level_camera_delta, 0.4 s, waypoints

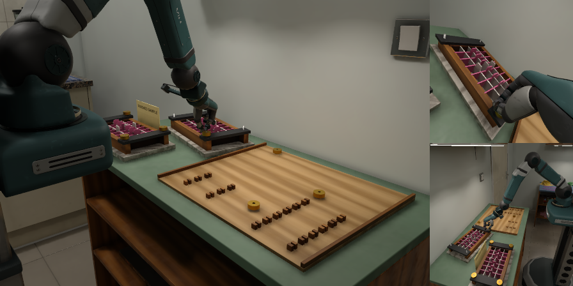R -38 357 1140, -10 99 14, 65 -5 76, 0, tips 21 47 118, 17 56 123, 7 45 63. Base. Camera 1254, 0 33 94, 100 1 0

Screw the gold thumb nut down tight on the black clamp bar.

R501500499500500500500t497511496i504477490m500500501 B500500499
